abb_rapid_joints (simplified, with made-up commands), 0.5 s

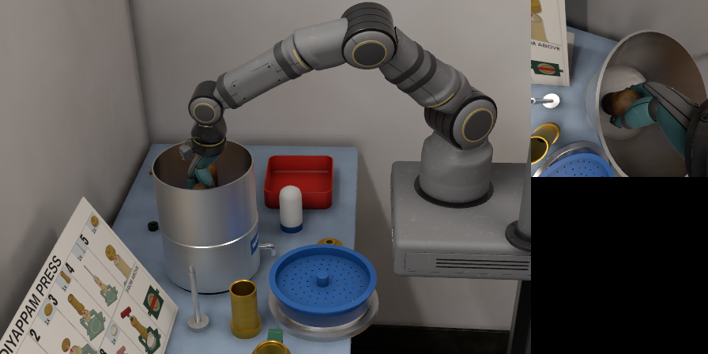R joints -30 39 -31 88 16 52 39, 523 65 936, -36 32 -88, 65 -59 -48, 51, tips 11 34 104, 18 99 100, 3 97 104. Torso joints 583. Base. Camera 237 1311 1780, 12 -84 -53, -99 -11 -5
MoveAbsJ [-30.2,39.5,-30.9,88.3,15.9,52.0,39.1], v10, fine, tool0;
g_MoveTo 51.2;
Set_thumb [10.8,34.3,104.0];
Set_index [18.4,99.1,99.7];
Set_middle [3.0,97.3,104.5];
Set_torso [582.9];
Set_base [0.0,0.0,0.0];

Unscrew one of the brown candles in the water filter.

MoveAbsJ [-11.1,37.9,-10.7,84.8,12.8,51.6,-35.5], v200, fine, tool0;
g_MoveTo 36.2;
Set_thumb [10.6,53.5,96.0];
Set_index [18.3,92.1,102.7];
Set_middle [4.7,80.0,107.6];
Set_torso [581.7];
Set_base [-0.2,-0.1,0.0];
